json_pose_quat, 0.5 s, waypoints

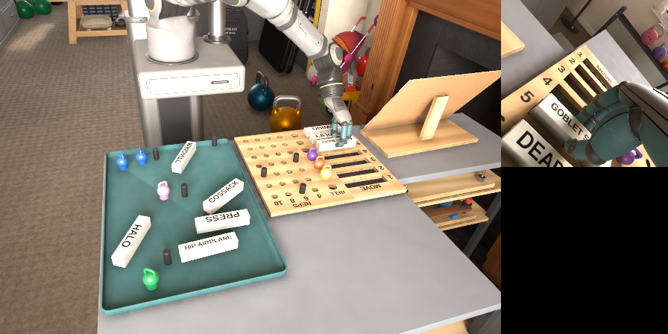R 382 390 40, 0 0 -100, 100 2 0, 19, tips 12 24 104, 17 55 105, 3 56 105. Base. Camera 1096 -95 548, -76 26 -60, 29 96 5
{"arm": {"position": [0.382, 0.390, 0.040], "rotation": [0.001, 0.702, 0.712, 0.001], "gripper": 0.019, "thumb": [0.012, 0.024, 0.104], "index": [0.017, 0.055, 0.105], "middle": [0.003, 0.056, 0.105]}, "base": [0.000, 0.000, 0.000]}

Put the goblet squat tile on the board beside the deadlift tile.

{"arm": {"position": [0.381, 0.389, 0.038], "gripper": 0.005, "thumb": [0.014, 0.036, 0.101], "index": [0.017, 0.048, 0.103], "middle": [0.003, 0.052, 0.104]}}
